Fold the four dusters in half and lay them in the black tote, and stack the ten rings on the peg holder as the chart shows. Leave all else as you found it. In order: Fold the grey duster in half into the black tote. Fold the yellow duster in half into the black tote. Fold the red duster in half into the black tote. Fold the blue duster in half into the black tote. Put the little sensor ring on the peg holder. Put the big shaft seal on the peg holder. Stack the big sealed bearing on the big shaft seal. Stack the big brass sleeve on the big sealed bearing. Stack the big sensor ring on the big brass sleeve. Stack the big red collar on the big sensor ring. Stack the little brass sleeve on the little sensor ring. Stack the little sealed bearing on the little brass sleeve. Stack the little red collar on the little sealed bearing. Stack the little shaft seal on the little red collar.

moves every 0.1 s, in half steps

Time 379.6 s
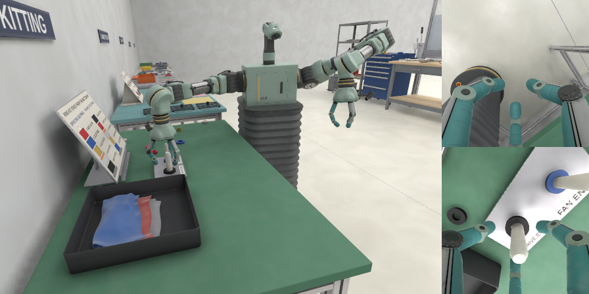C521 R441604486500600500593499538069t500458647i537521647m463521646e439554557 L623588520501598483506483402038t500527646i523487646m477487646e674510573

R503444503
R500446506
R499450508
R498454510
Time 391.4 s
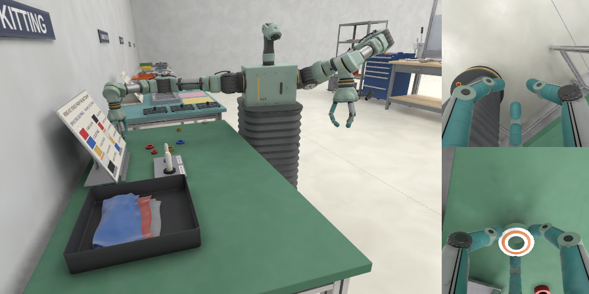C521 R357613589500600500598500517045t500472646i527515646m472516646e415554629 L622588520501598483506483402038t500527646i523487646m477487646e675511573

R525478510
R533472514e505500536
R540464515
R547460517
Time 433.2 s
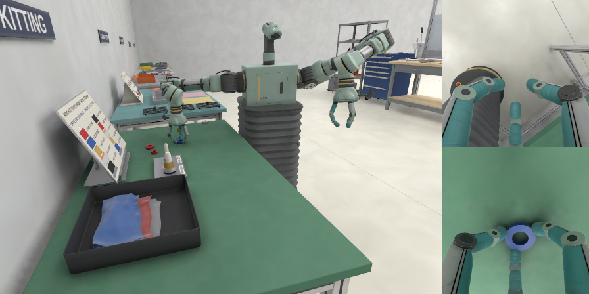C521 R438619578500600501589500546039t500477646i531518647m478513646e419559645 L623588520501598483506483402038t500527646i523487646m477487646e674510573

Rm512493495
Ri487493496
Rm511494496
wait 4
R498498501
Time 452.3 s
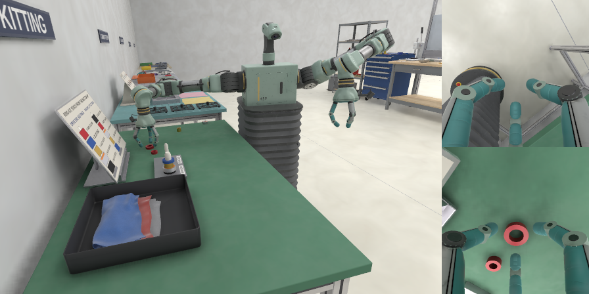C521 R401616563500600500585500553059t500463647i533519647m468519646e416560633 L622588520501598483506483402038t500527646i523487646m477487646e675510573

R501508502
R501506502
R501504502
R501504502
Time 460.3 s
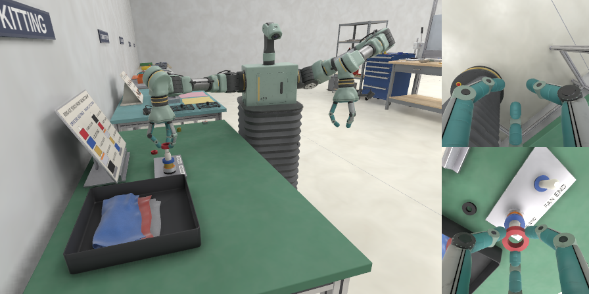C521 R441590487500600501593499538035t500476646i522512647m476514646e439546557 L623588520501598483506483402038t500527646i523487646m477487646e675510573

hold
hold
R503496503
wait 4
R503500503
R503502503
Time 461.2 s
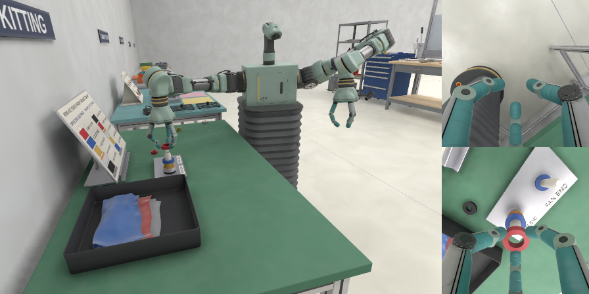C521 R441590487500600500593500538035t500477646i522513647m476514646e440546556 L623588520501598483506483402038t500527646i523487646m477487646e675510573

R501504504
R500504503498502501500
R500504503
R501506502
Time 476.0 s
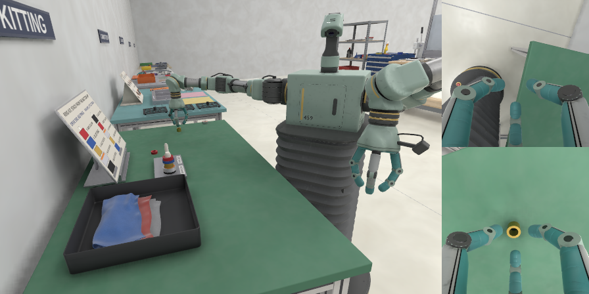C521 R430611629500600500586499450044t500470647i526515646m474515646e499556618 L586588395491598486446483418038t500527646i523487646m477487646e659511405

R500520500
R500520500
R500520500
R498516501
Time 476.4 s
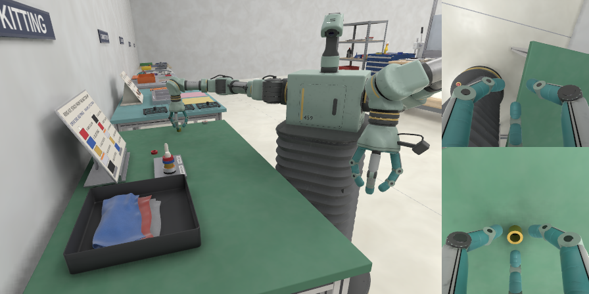C521 R429615628500600500586500450044t500470647i526515646m474515646e499558618 L586588395491598486446483418038t500527646i523487646m477487646e659511405

R500514500
R500510500
R503508500
R503504500
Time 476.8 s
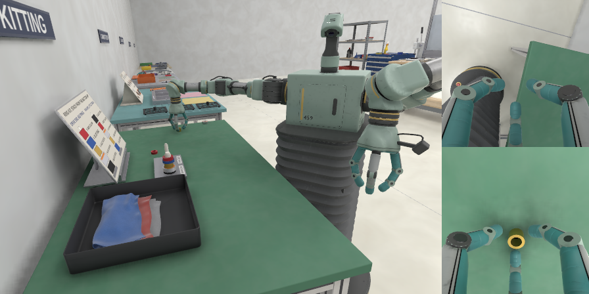C521 R429618628500600500586500450044t500470647i526515646m474515646e498559617 L586588395491598486446483418038t500527646i523487646m477487646e659511405

R503502500
R503502500
hold
R503500500
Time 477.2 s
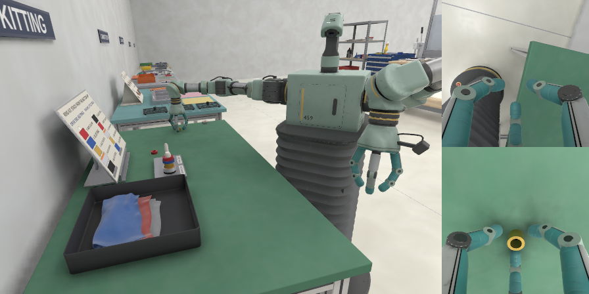C521 R429619628500600500586500450044t500470647i526515646m474515646e498560617 L586588395491598486446483418038t500527646i523487646m477487646e659511405

hold
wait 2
Rt500505500i497498500m504498500
hold
Rt500505500i497498500
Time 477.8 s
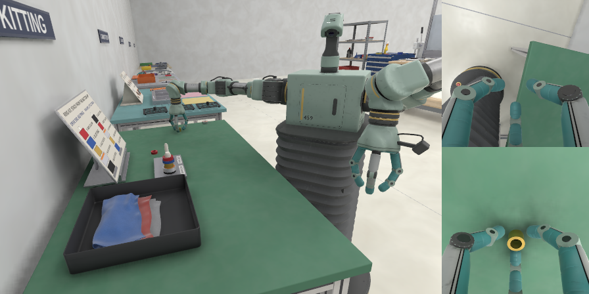C521 R429619628500600500586500450037t500474647i524514646m477513646e498560617 L586588395491598486446483418038t500527646i523487646m477487646e659511405

Rt500505500i497498500m504498500
Rt500505500i497498500m503498500
Rt500505500i497498500m503498500
Rt500505500i497498500m504498500
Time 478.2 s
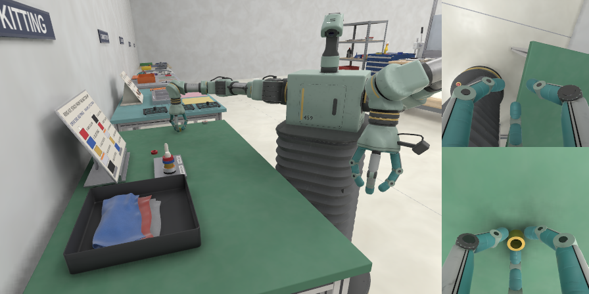C521 R429619628500600500586500450028t500480647i520512646m481511646e498560617 L586588395491598486446483418038t500527646i523487646m477487646e659511405

Rt500505500i497498500m503498500
Rt500505500i497498500m504498500
Rt500500499i497498501m499500500
Rt500499500i496498501m499500500
Rt500504498i497498498m504497498
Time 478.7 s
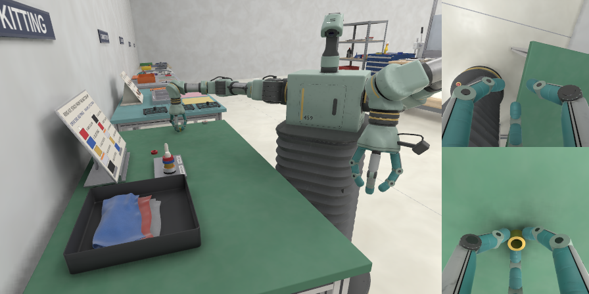C521 R429619628500600500586500450023t500482647i517510647m481511647e498560617 L586588395491598486446483418038t500527646i523487646m477487646e659511405

Rt500509497i493496496m509495496
Rt500507498i495497497m508496497
Rt500507498i494496497m508495497
hold
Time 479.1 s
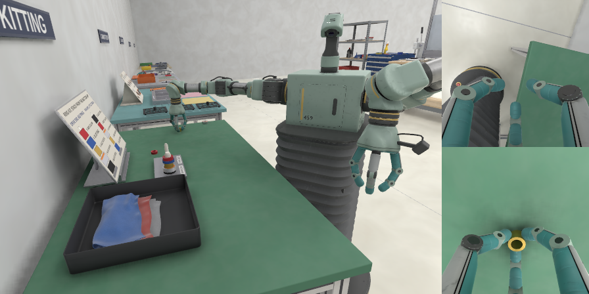C521 R429619628500600500586500450020t500485647i517509646m483510646e498560617 L586588395491598486446483418038t500527646i523487646m477487646e659511405

Rm508495496
Rt500506497
hold
Ri493497497
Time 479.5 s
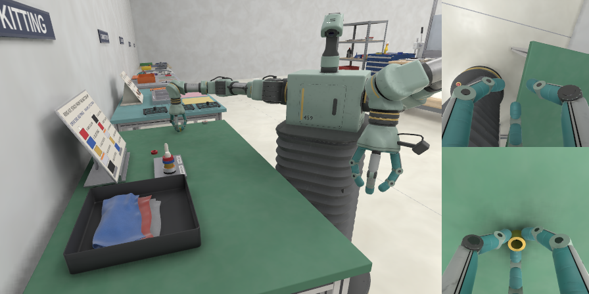C521 R429619628500600500586500450020t500485647i517509646m483511646e498560617 L586588395491598486446483418038t500527646i523487646m477487646e659511405

hold
hold
hold
R503494500
R503492500
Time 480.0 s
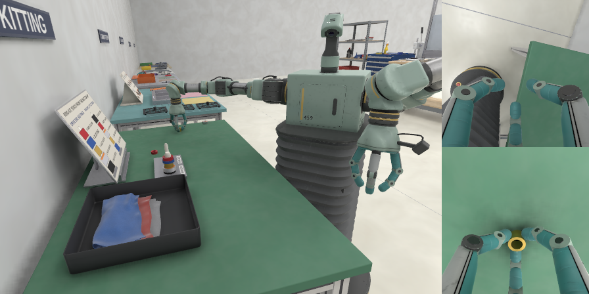C521 R429619628500600500586500450020t500485646i517510646m483511646e498560617 L586588395491598486446483418038t500527646i523487646m477487646e659511405

R503490500
R503486500
R503482500
R503480500
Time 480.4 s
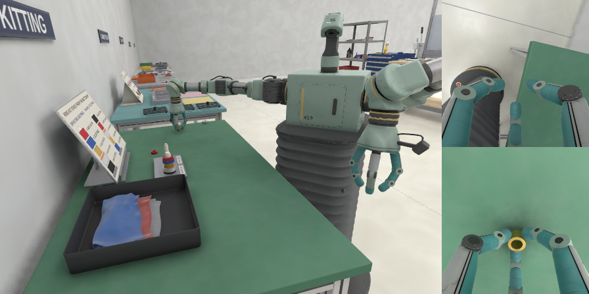C521 R429617628500600500586500450020t500485646i517510646m483511646e499559617 L586588395491598486446483418038t500527646i523487646m477487646e659511405

R503480500i493498497
R503480500e495500497
R501480502e493500495
R501484502e495494497
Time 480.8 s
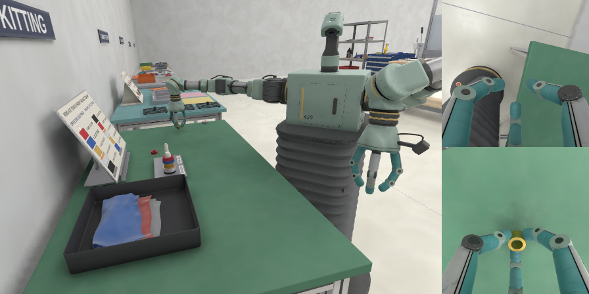C521 R429614628500600500586500450020t500485646i517510646m483511646e498558617 L586588395490598486446483418038t500527646i523487646m477487646e659510405

R503488500e496494498
hold
R503492500
hold
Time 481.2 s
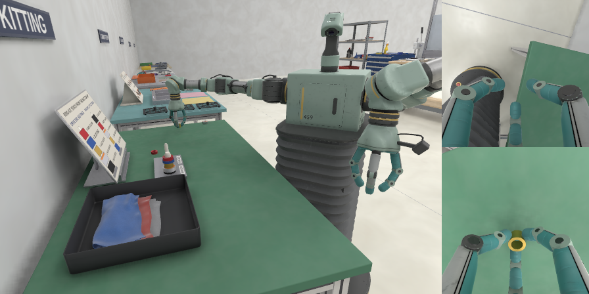C521 R429613628500600500586500450020t500485646i517510646m483511646e498557617 L586588395491598486446483418038t500527646i523487646m477487646e659510405

hold
hold
R503492495
R502486490500498500500m509495496
R501480483500496500500
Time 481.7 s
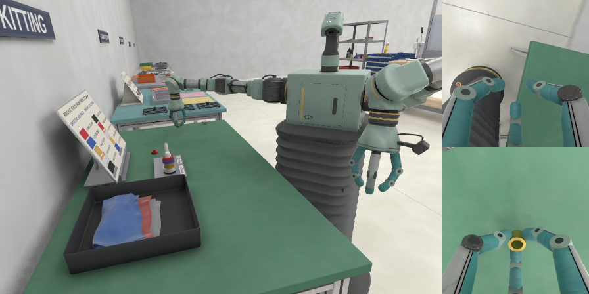C521 R429611627500600500587500450020t500485646i517510646m483511646e498557617 L586588395491598486446483418038t500527646i523487646m477487646e659510405

R502474477500492500500
R501466470500490500500
R501462465500488500500
R502460456500486500500
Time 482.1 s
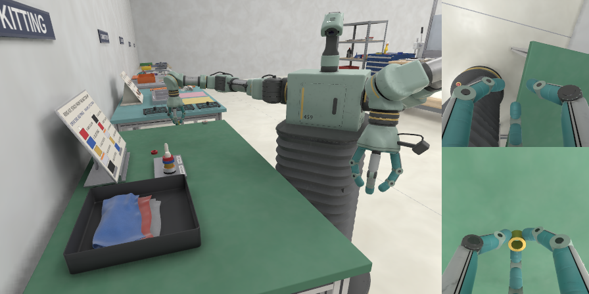C521 R428606622500600500590500456020t500485646i517510646m483511646e498554617 L586588395491598486446483418038t500527646i523487646m477487646e659510405

R501462449500486500500
R501464441499484498500
R499468432499482498500
R500470423500480500500e488496489
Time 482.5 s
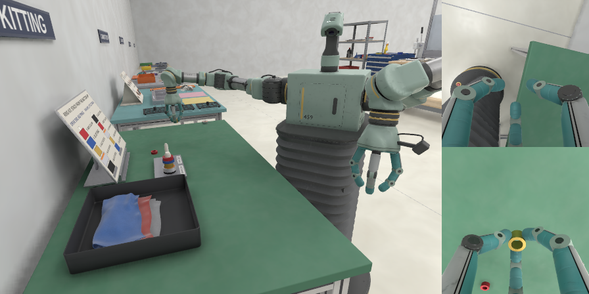C521 R428600610500600500594500466020t500485646i517510646m483511646e497551616 L586588395491598486446483418038t500527646i523487646m477487646e659510405

R500472418500478500500
R502472414498478501500
R500472412500478500500
R500472412500478500500
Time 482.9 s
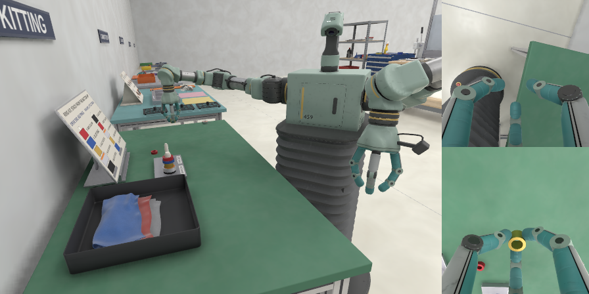C521 R427595594500600501598500480020t500485646i517510646m483511646e494550614 L586588395491598486446483418038t500527646i523487646m477487646e659510405

R500472412499476498500
R502474411497476500500e469498471
R503476410497476500500e467504468
R505478408500476500500
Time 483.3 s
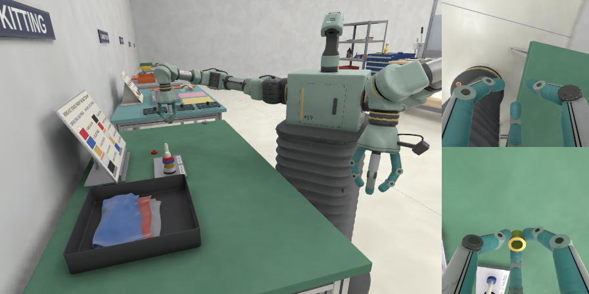C521 R427591577500600500600500495020t500485646i517510646m483511646e489549609 L586588395491599486446483418038t500527646i523487646m477487646e659510405

R508480406500476500500
R509482404500474500500
R511484400500474500500
R511484400500474500500
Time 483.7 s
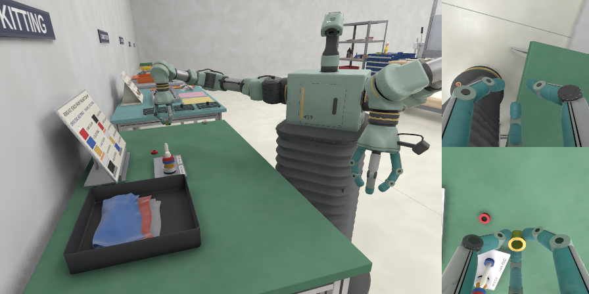C521 R428588559500600500599500512020t500485646i517510646m483511646e482549602 L586588395491598486446483418038t500527646i523487646m477487646e659510405

R512486402500474500500
R511486406497474500500
R512488410498476501500
R513490417498480501500
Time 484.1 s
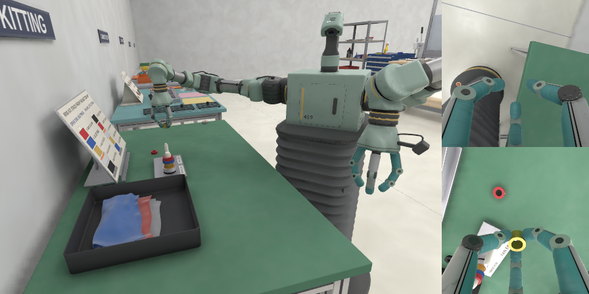C521 R430587541500600500596500528020t500485646i517510646m483511646e475550592 L586588394491599486446483418038t500527646i523487646m477487646e659510405

R514492422500482500500
R513494430500484500500t501506497m509496496
R513496433500486500500
R514498437500488500500
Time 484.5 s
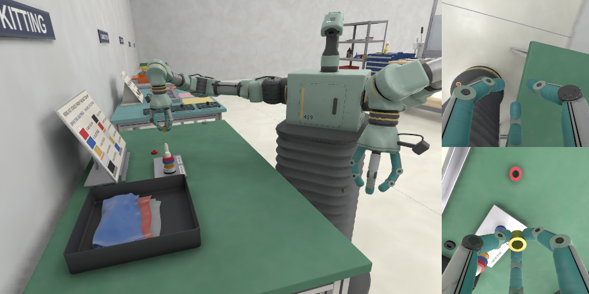C521 R432586528500600500593500537020t500486646i517511646m483512646e470552583 L586588394491598486446483418038t500527646i523487646m477487646e659510405

R514498440500488500500e481500453 Le496502498
R512500444500490500500e484496458
R511500448498492501500e487494461
R510504457498494501500e488498465
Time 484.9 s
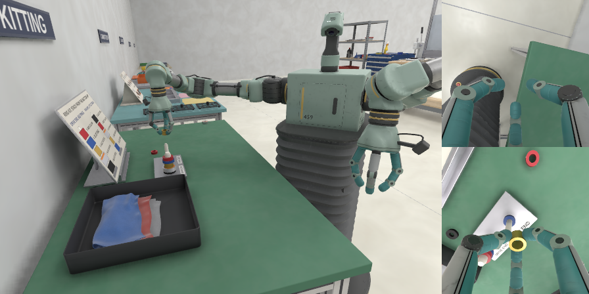C521 R433587517500600500590500543020t500486646i517511646m483512646e467552575 L586588394491598486446483418038t500527646i523487646m477487646e659510405

R508506464498496501500e491500471
R507506475
R505506482500498500500
R506504489
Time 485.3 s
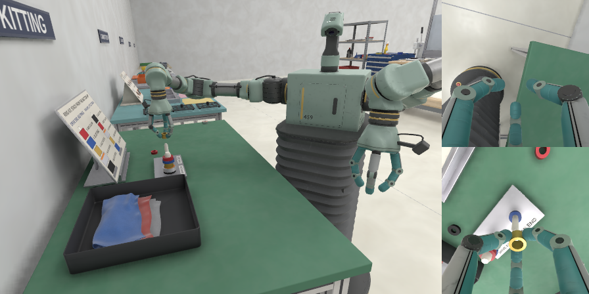C521 R434589512500600500590500544020t500486646i517511646m483512646e466552572 L586588395491598486446483418038t500527646i523487646m477487646e659510405

R503502492
hold
hold
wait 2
R504498502
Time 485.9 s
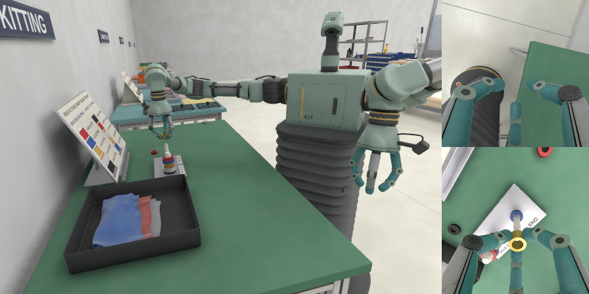C521 R434589511500600500590500545020t500486646i517511646m483512646e465553571 L586588395491598486446483418038t500527646i523487646m477487646e659510405

R503500500
R503502500
R503504500t501505498i492497497m509494496
R503506500
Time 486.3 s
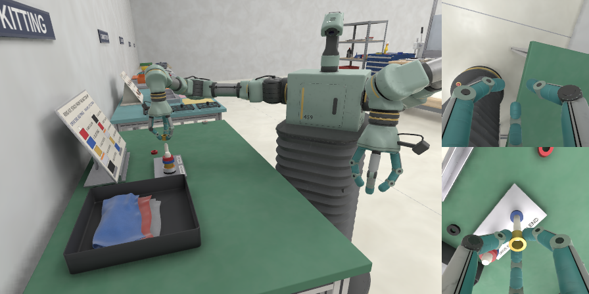C521 R434590511500600500590500545020t500485646i517511646m483512646e465553571 L586588395491598486446483418038t500527646i523487646m477487646e659510405

R504506502
R503508500
R503508500
R503508500
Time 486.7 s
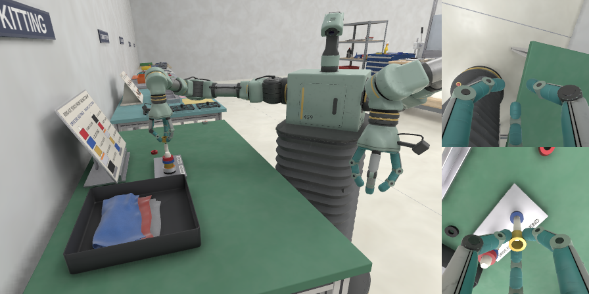C521 R434593511500600500590500545020t500485646i517511646m483511646e466554571 L586588395491598486446483418038t500527646i523487646m477487646e659510405

R501508502
R501508502
R503506500
R504506502
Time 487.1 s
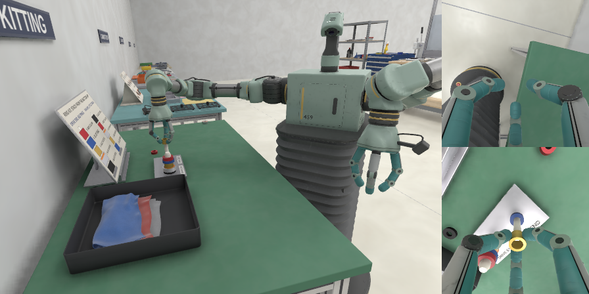C521 R434595511500600500590500545020t500485646i517511646m483511646e466554572 L586588395491598486446483418038t500527646i523487646m477487646e659510405

R504506502
R503508500
R503508500
R503508500
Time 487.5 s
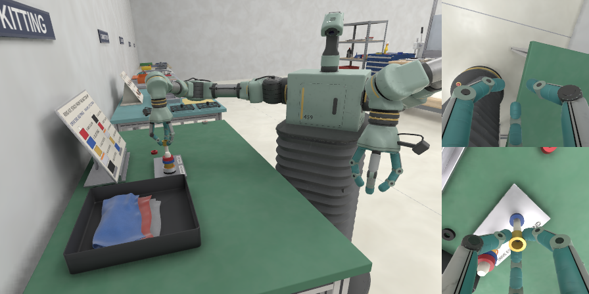C521 R434597511500600500590500545020t500485646i517511646m483511646e466555572 L586588395490598486446483418038t500527646i523487646m477487646e659510405

R503508500
R503508500t501505498m510494495
R501508502t501505498
R501508502t501505498
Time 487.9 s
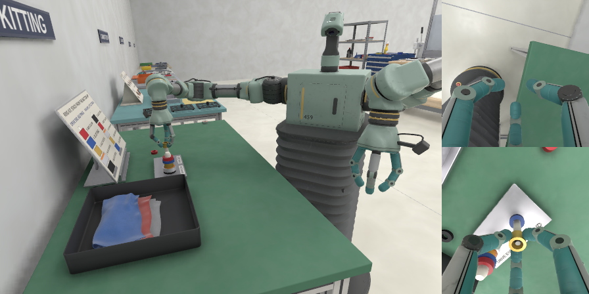C521 R434599511500600500590500545020t500486646i517511646m483511646e466556572 L586588395491598486446483418038t500527646i523487646m477487646e659510405

R501510502t501506497i491497496m511494495
R503510500t501506497i490496496m512493494
R503510500t501506497
R503510500t501506497
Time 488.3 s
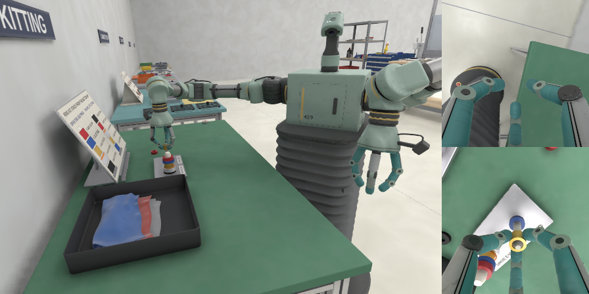C521 R434601511500600500590500544020t500486646i517511646m483511646e466556573 L586588395491598486446483418038t500527646i523487646m477487646e659510405

R501510502t501507497
R501510502t501507497i489495495m513493494
R503508500t501507497
R503510500
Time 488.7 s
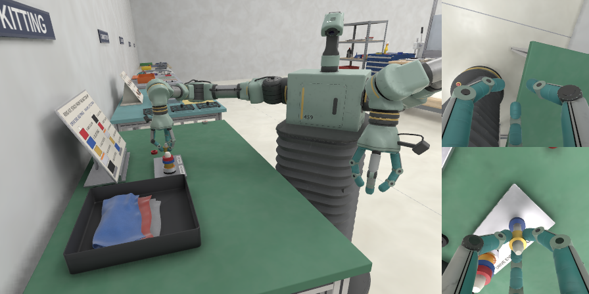C521 R434604511500600500590500545020t500486646i517511646m484512646e466557573 L586588395491598486446483418038t500527646i523487646m477487646e659510405

R503510500
R501510502
R501508502
R501508502
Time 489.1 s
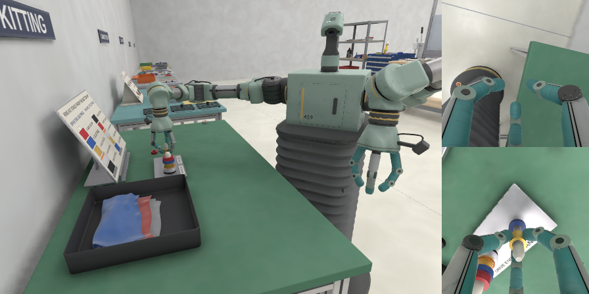C521 R434606511500600500589500545020t500486646i517511646m484512646e466557573 L586588395491598486446483418038t500527646i523487646m477487646e659510405

R503510500
R503510500
R503510500
R501510502t501506497i490496496m513492493
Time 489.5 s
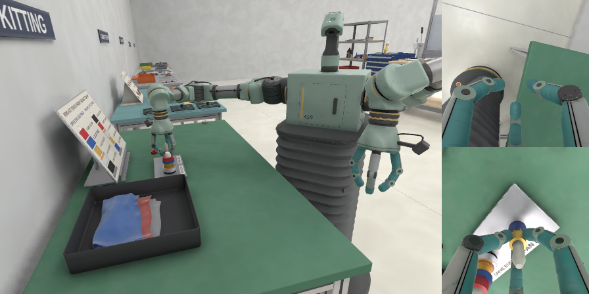C521 R434608511500600500590500545020t500486646i517511646m484512646e466558573 L586588395491598486446483418038t500527646i523487646m477487646e659510405

R501510502
R503508500
R503508500t501506497i489496495
R501508502
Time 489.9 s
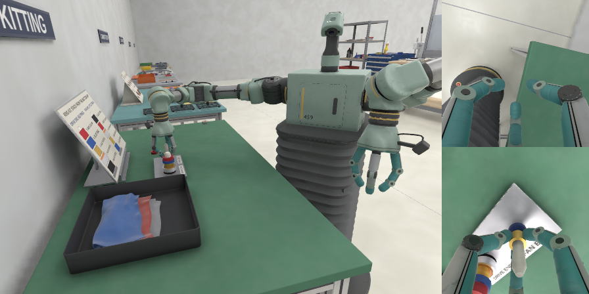C521 R434611511500600500590500544020t500486646i517511646m484512646e467559574 L586588395490598486446483418038t500527646i523487646m477487646e659510405

R501506502
R501504502
R503504500
R503504500
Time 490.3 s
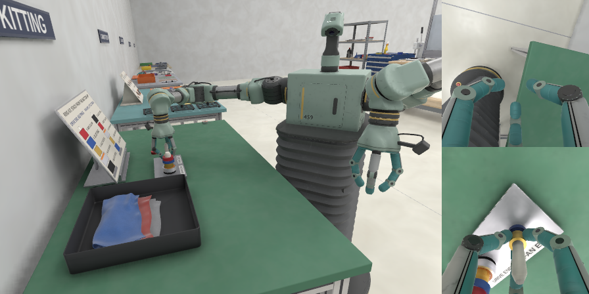C521 R434612511500600500590500544020t500486646i516511646m484512646e467559574 L586588394490598486446483418038t500527646i523487646m477487646e659510405

R503504500
hold
Rt501506497i491496496
R501500502
hold
Rt501506497i489496495
hold
Rt501506497i490496496
R501498502
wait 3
Rt501505498i491497497m511494495
Rt500502499i496499499m505497498
Rt500499500i501500500m499500500
R501500502t500498500i502501500m499501500
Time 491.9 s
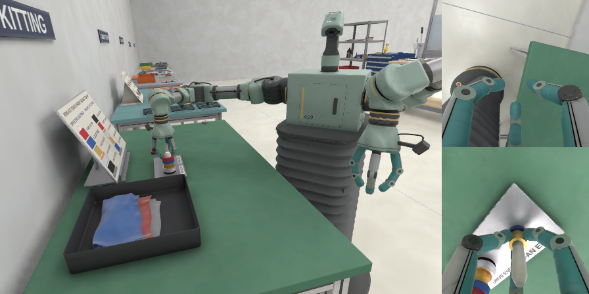C521 R434613511500600500590500545022t500485646i517512647m483512646e467559574 L586588394490598486446483418038t500527646i523487646m477487646e659510405

Rt500497500i503501500m498501500
Rt500496500i503502500m497502500
Rt500487501i509505500m491505500
Rt500481501i514507500m485508500
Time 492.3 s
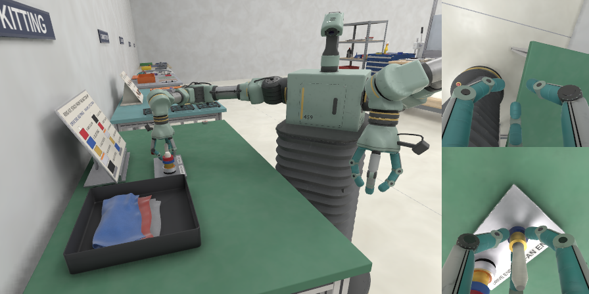C521 R434613511500600500590500545033t500479646i522514647m478515646e467559574 L585588395491599486446483418038t500527646i523487646m477487646e659510405

Ri511505500m489505500
Rt500491500m494502500
hold
hold
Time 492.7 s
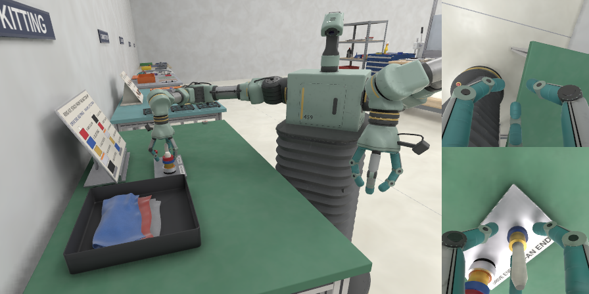C521 R434613511500600500590500545059t500463647i532519647m468519646e467559574 L586588395491598486446483418038t500527646i523487646m477487646e659510405

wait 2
R504494502
R504492502
R503488500
R503486500
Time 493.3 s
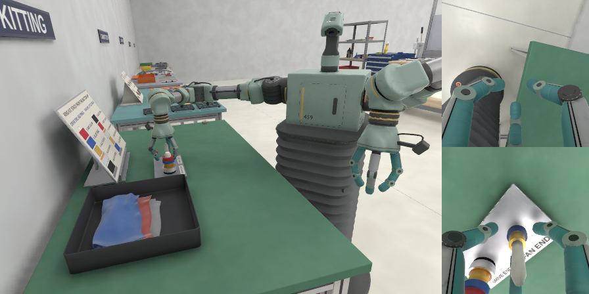C521 R434612512500600500590500545059t500463647i532519647m468519646e467559574 L586588395491598486446483418038t500527646i523487646m477487646e659510405

R503482500
R503476500
R503470500
R503464500
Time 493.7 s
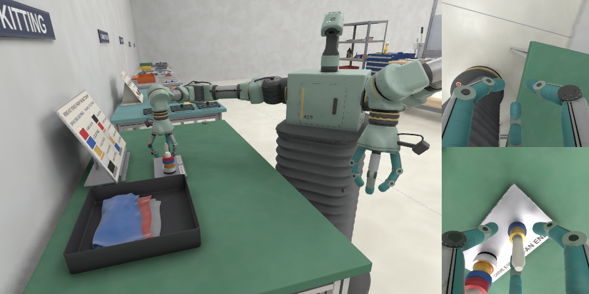C521 R434608511500600500590500545059t500463647i532519647m468519646e467558574 L586588395491598486446483418038t500527646i523487646m477487646e659510405

R503460500
R503456500
R503454500
R504452502
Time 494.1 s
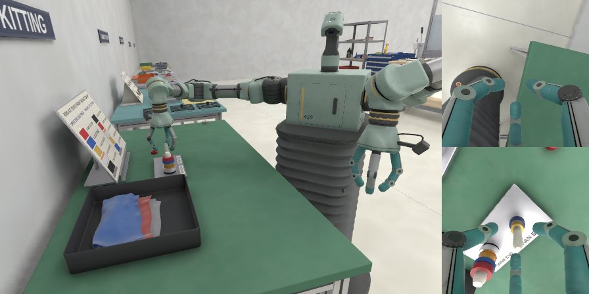C521 R434600511500600500590500544059t500463647i532519647m468519646e466556573 L586588395491598486446483418038t500527646i523487646m477487646e659510405

R504454505
R502458506
R502462509
R502468509
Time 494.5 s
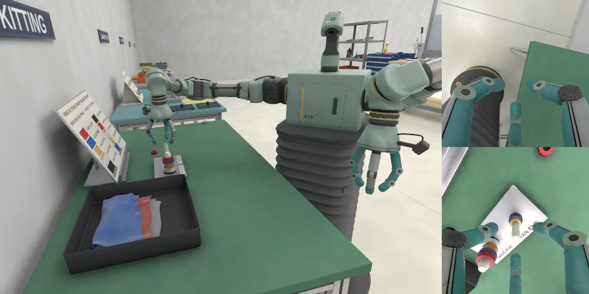C521 R434593513500600500590500545059t500463647i532519647m468519646e466554572 L586588395491598486446483418038t500527646i523487646m477487646e659510405

R502474509
R502480509
R504486507
R504490505
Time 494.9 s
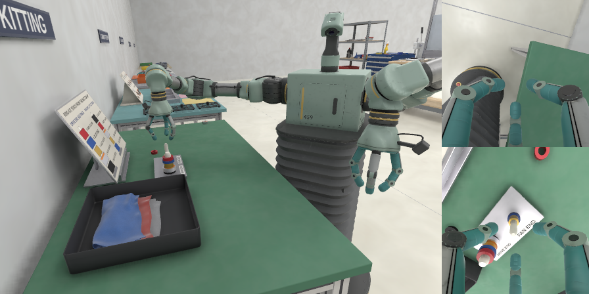C521 R434590514500600500590500545059t500463647i532519647m468519646e466553573 L586588395491598486446483418038t500527646i523487646m477487646e659510405

R503494503
hold
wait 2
R502496511500502500500
R503496524500506500500
